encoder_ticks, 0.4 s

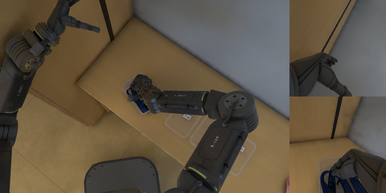R joints 78 49 -122 108 8 -39 130, 502 -152 40, 8 42 -90, 98 -18 0, 0, tips 13 32 106, 21 38 104, 5 43 107, -9 36 47, -18 35 43. L joints 57 14 -36 99 -121 33 -119, 569 -82 505, -1 -99 -13, -90 6 -43, 81, tips 13 10 103, 18 -89 104, 3 -89 105, -11 -90 102, -24 -88 86. Torso joints 724. Camera 197 -155 1033, 25 -4 -97, -14 -99 0
2932,2607,663,3282,2137,1600,3527,0,13,32,106,21,38,104,5,43,107,-9,36,47,-18,35,43,2698,2213,1641,3179,677,2429,696,81,13,10,103,18,-89,104,3,-89,105,-11,-90,102,-24,-88,86,724

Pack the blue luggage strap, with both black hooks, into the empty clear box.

2931,2606,664,3281,2137,1599,3528,9,13,24,105,20,54,105,5,54,105,-8,33,53,-17,33,49,2698,2213,1641,3178,677,2429,696,81,13,10,103,18,-89,104,3,-89,105,-11,-90,102,-24,-88,86,724
